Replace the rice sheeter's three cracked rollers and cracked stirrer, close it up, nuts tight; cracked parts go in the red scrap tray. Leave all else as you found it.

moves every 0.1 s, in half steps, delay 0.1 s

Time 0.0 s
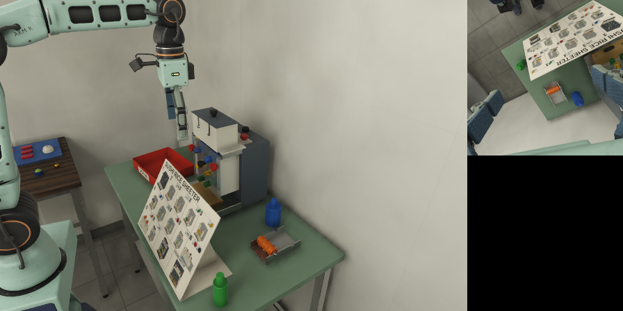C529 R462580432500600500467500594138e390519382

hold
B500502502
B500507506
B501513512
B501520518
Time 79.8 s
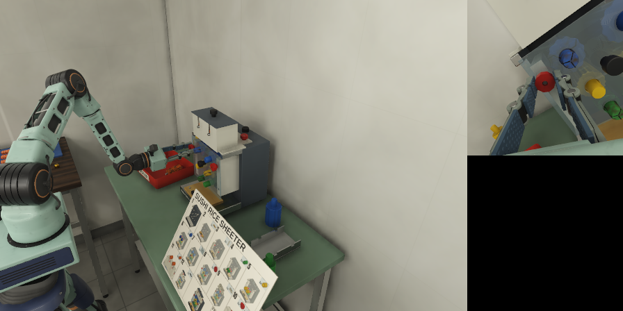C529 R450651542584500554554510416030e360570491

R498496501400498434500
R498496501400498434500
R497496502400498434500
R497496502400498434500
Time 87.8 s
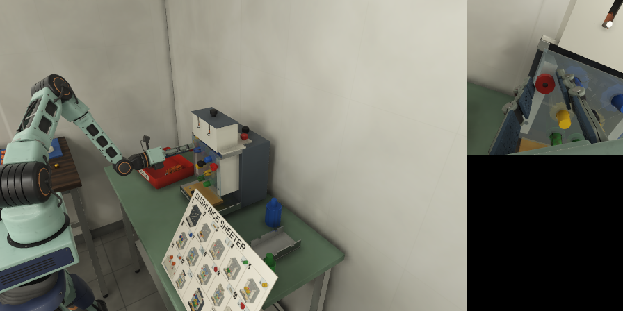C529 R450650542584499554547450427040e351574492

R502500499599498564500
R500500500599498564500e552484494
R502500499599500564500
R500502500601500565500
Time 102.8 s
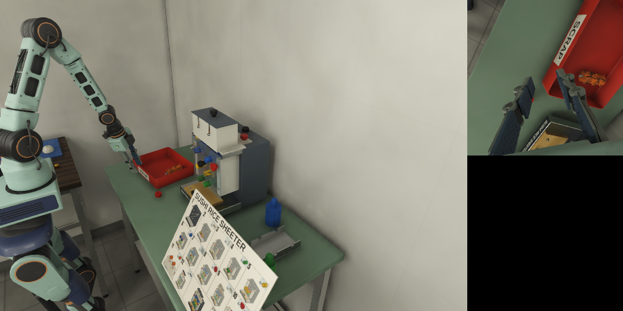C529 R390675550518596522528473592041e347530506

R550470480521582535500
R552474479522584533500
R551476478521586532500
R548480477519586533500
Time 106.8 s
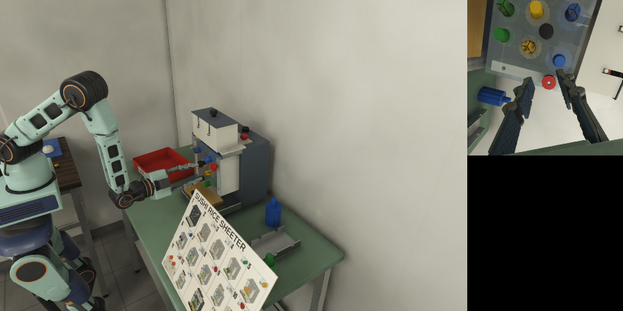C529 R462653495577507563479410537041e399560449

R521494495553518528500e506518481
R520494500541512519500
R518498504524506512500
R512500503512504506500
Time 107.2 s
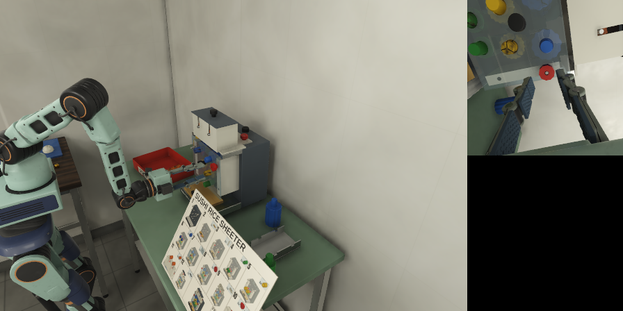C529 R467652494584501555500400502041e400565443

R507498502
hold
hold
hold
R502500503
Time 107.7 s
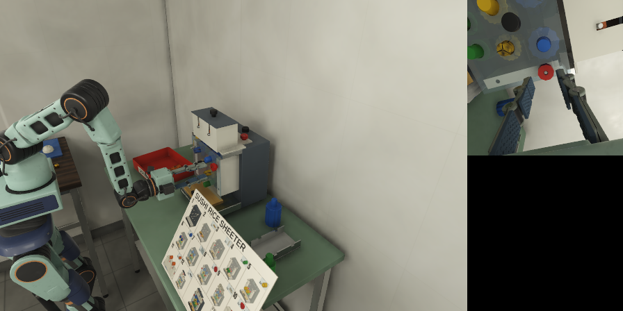C529 R468652494584500554500400500041e401565443

R508500507
R516500511
R522498516
R527498520
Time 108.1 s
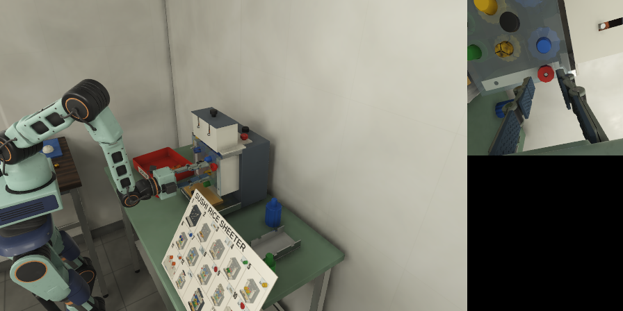C529 R471652497584500554500400500041e401565445

R527498520
R523498518
R518500511
R510500507497500500500
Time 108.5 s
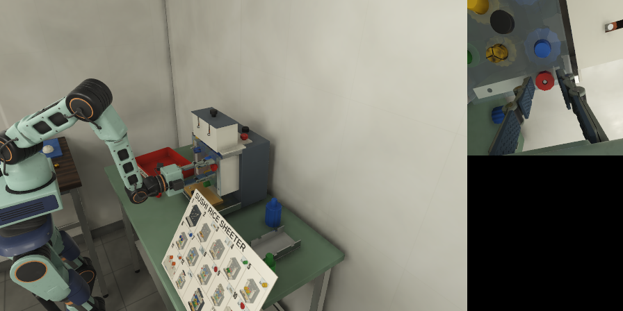C529 R476651500584500554500400500041e402566447

R505500504
R503500500500500500500
hold
hold
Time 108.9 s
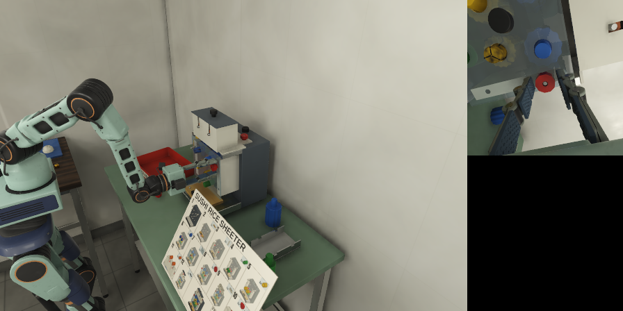C529 R477651501584500554500400501041e402566447

R498500501500500500460
hold
hold
hold
hold
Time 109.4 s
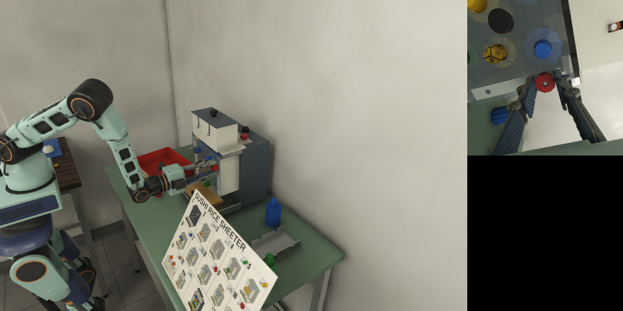C529 R476651501584500554500400501031e402566448

hold
hold
hold
R500500500458500474500
R500500500416500447500
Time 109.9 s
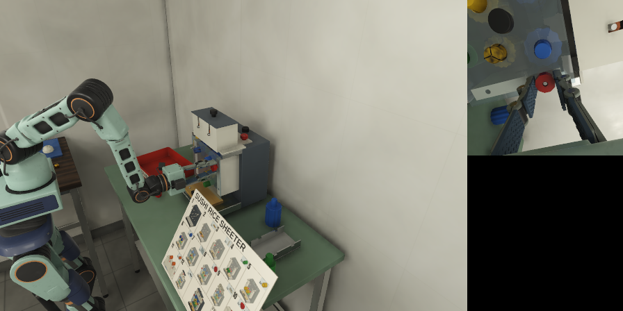C529 R476651501584500554498400504030e403566450

R500500500400500435500
R500500500400498435500
R500500500398500436500
R500498500398500436500e502498573
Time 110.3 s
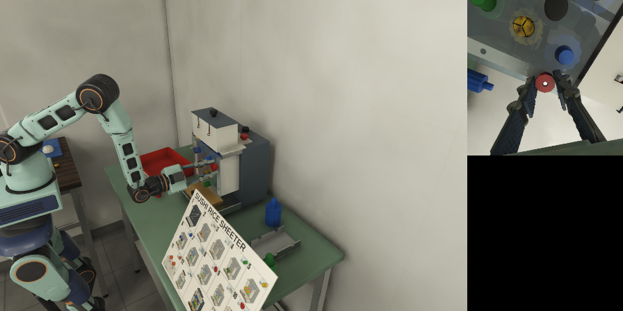C529 R477651501584500554457440567030e404564463

R500498500400498435500
R500498500400498435500
R500498500400500435500
R498498501400498435500
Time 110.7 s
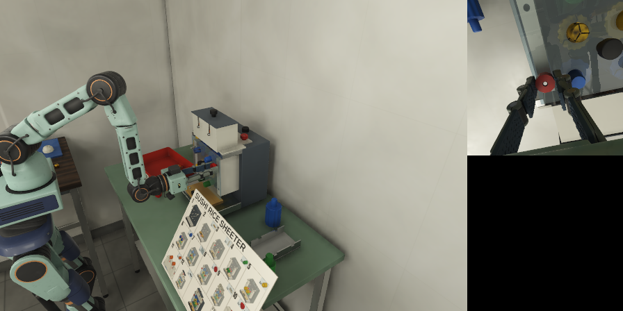C529 R477651501584501554448524582030e404566478

R498498501400498435500
R498498501400498435500
R498498501400498435500e491526579
R498498501399498433500
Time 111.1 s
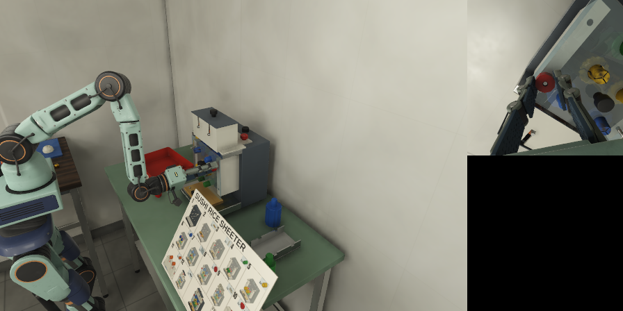C529 R477651500584500554477591535030e403570494

R500498503399500433500
R500498503400500435500
R500498503401500436500
R500498503400500435500
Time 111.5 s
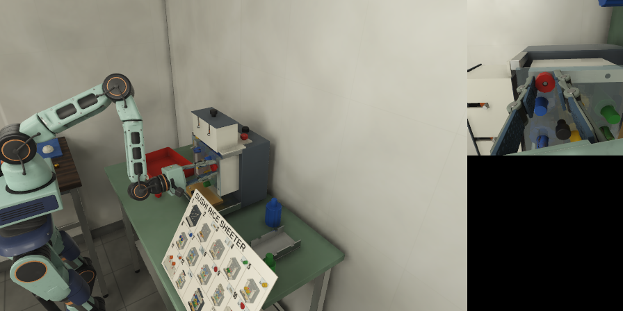C529 R477651500584500554524589462030e399579510

R500498503400498435500
R500498503399498433500
R500500503400500435500
R500498503408498439510
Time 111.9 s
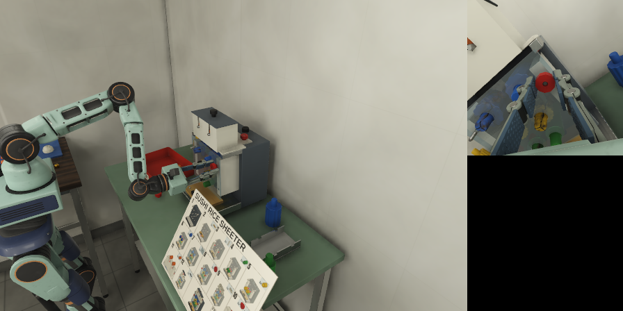C529 R477651501584501554553521418030e393594526

R500498503440498460500
hold
hold
R500504497508500504500
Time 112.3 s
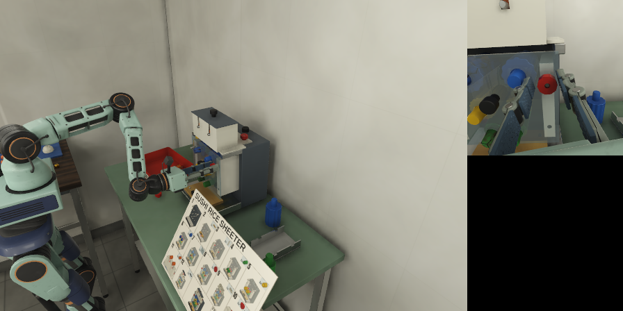C529 R476650501584500555553479418040e390601530

R499504498542500526500
R499502498578500552500
R500500497596500563500
R502500499599500566500
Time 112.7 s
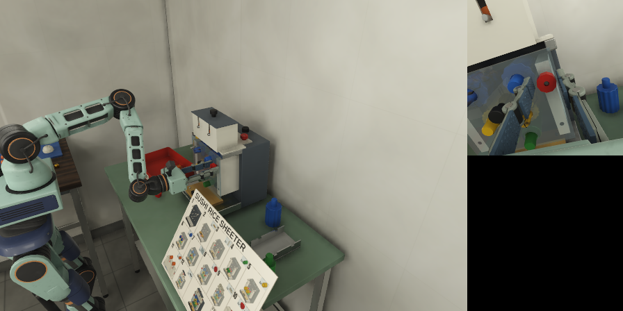C529 R476651501584500554553525419040e395590522

R500500500600500568500
R499500498599500566500
R500500500600500565500
R500500500599498564500
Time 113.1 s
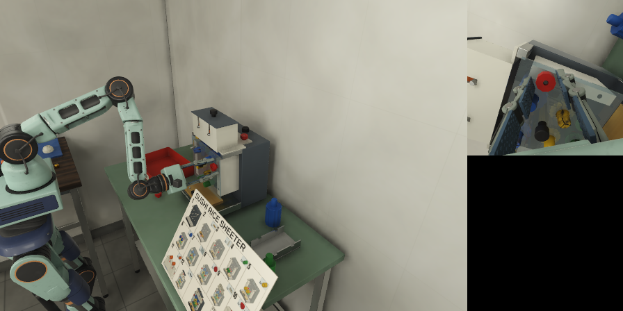C529 R476651501584500554522591465040e400576506

R500500500600498565500
R500500500600498565500
R500500500599498566500
R500500497600498565500
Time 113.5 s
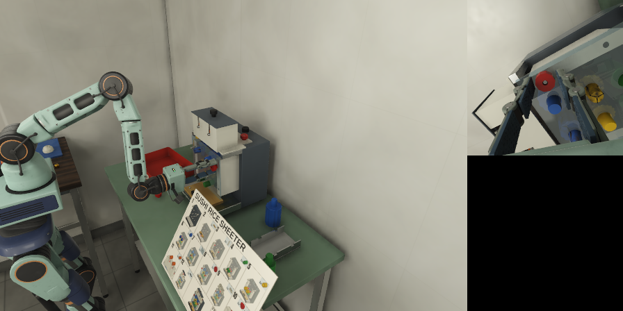C529 R476651501584500554481594530040e403570493

R500500497600500565500
R500502500600500565500
R498502501597498565500
R500500500600498565500
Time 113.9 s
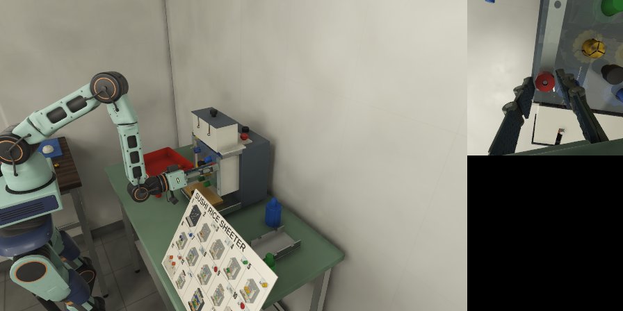C529 R476651501584500554448520583040e404565473

R499500498600498565500
R499500498600498565500
R500500500600500565500
R500500500600500565500e494504442
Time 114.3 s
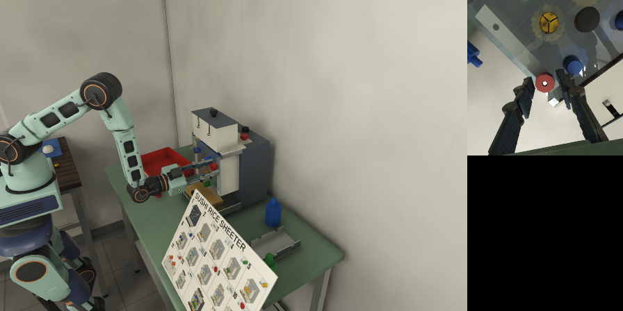C529 R476651501584500554459436565040e403564458

R500502500600498565500
R500502500594498560483
R499500498560500538500
hold
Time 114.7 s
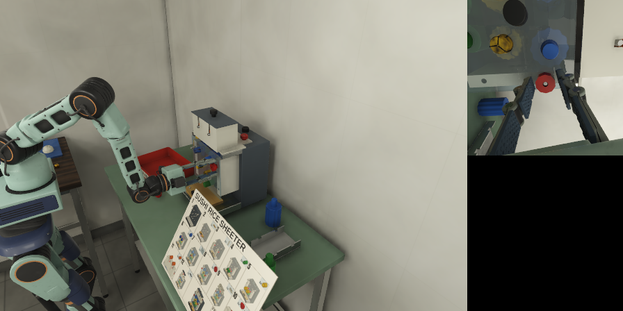C529 R476651501584500554497400504036e402566447

hold
hold
R498500501500498500492
R498500501493498498500
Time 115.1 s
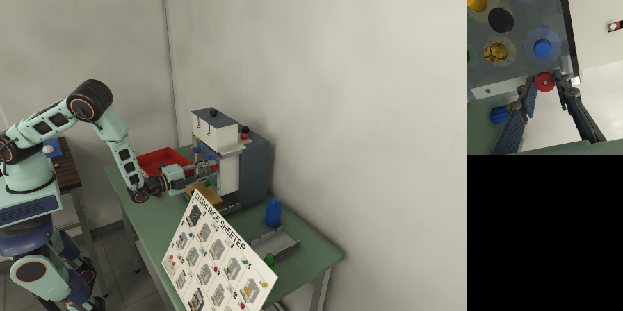C529 R476651501584500554500400501030e402566447

R498500501458500474500
R498500501420500449500
R498500501401500436500
R498500501397500434500
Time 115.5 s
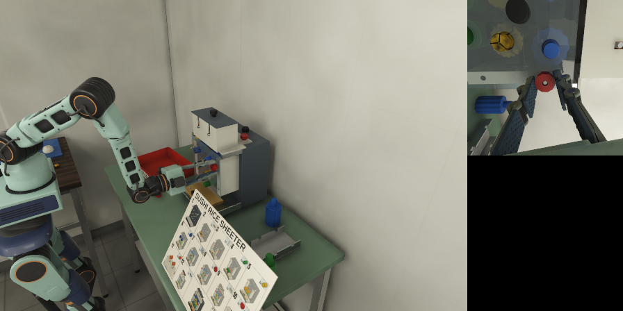C529 R476651500584500554476410538030e403565455

R498500501397500434500e505496574
R498500501397500434500
R498500501397500434500
R498500501397500434500
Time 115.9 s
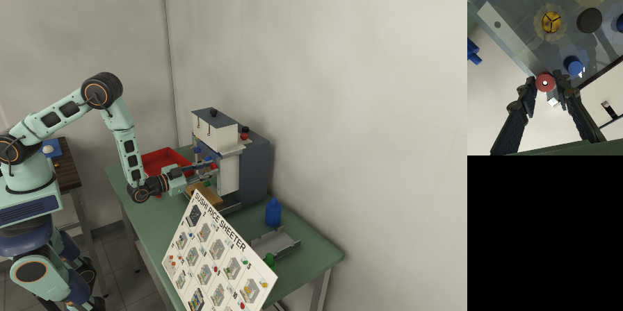C529 R476651500584500554449468580030e404564467

R498500501397500434500
R498500501397500434500
R498500501398500436500
R498500501398500436500
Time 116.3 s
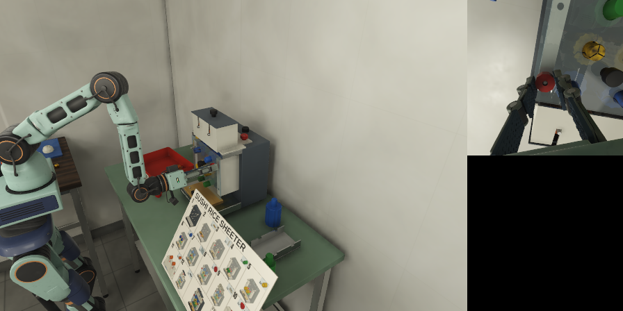C529 R476651500584500554458564565030e403567485

R498500501397498434500e492528580
R498500501397498434500
R500498503397500434500
R500498503397500434500
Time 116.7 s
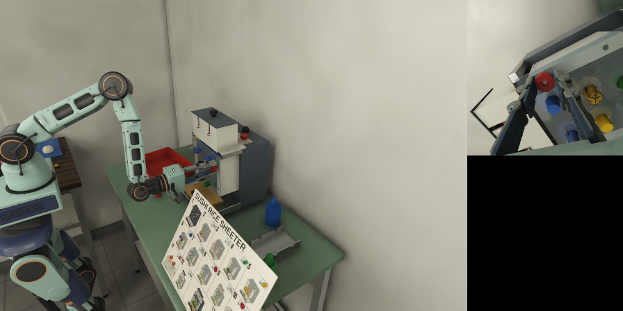C529 R476651500584500554500600499030e401574501

R500498503399500433500
R500498503400500435500
R500498503399498433500
R500498503399498433500
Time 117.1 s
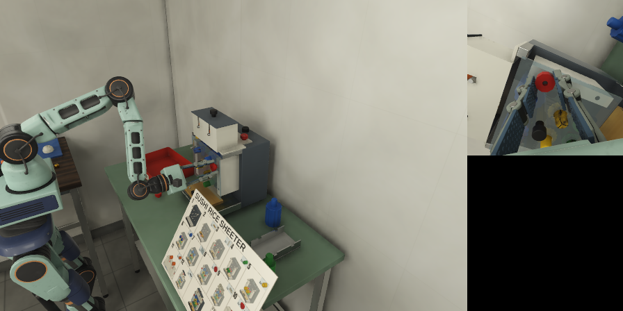C529 R476651500584500554538571440030e398582514

R500498503399500433500
R500498503405498438510
R500498503438498459500
hold
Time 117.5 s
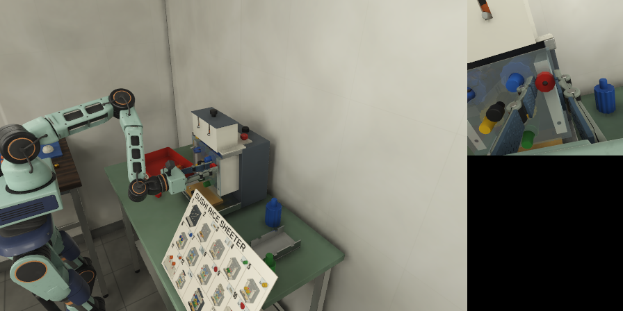C529 R476651501584501555554484417036e390601530

R500498500
hold
hold
hold
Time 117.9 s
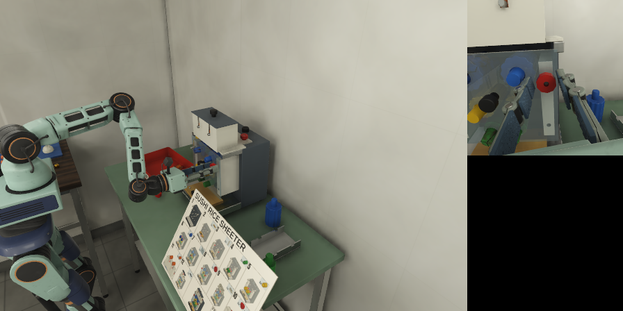C529 R476651501584500555553479418041e390601530

R502500499542500526500
R502500499582500554500
R500498497599500564500
R499500498599500566500
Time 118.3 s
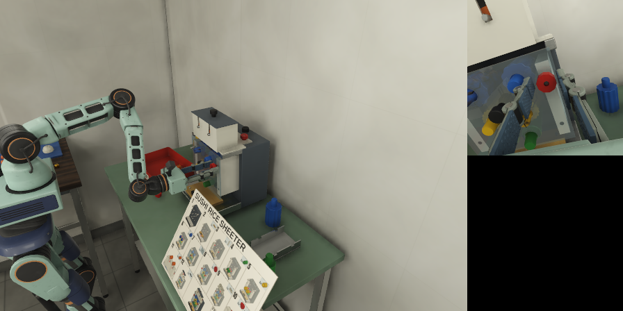C529 R476651501584500554553526419041e395589521

R500500500599500566500
R500500500600500565500
R500502500597498565500
R500500500600498565500
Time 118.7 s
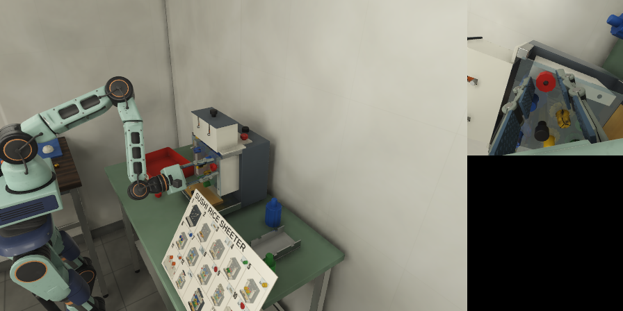C529 R476651501584500554522591466041e401576505

R500500497600498565500
R499500498600498565500
R500500500599498566500
R500500500597498565500
